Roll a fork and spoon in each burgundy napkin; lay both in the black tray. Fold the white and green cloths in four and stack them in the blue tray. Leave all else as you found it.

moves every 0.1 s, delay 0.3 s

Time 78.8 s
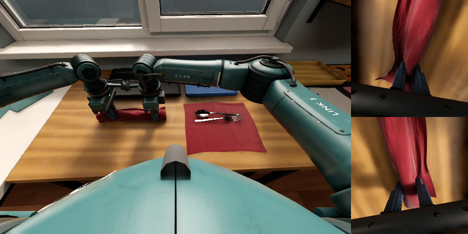C552 R478605335500600500497500600026e549545314 L435605335500600501503501400014e380544284 E500552

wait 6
R501498501 L500499499
R501495501 L500497499
R501491501 L500493500499500500497
R501489501 L501489500500500500497
R501487503 L501486501
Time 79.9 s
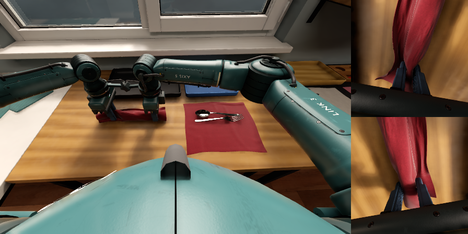C552 R478604335500600500497500600026e550545314 L435604335500600500503500400014e380544284 E500552

R501486504 L501485503500501501497
R501486505501500500500 L501486506
R501487508502500500500 L501488507501501500500
R500489511503500500500 L500489509503501500500
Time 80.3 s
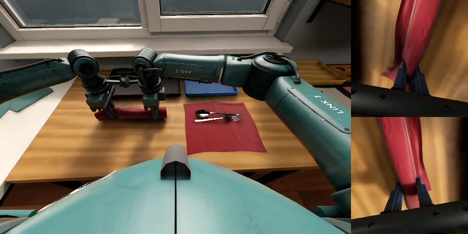C552 R478599336500600500497500600026e550542314 L436599335500600500503500400011e380542284 E500552

R500491512503500500500 L500490511503501500500
R500492514503501500500 L500492513503501500500
R500493515503501500500 L500494514503501500500
R500496516504500500500 L500496515503501500500
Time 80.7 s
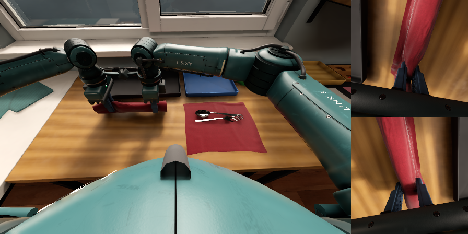C552 R479594340500600503497497600026e550539314 L436594339500600503503503400011e381541286 E500552

R500498516504500500500 L500498516503500500500e505496506
R500499516504500500500 L501499516503501501500
R499499515504500500500 L500498517503501501500
R500499514503500500500 L500499515503500500500
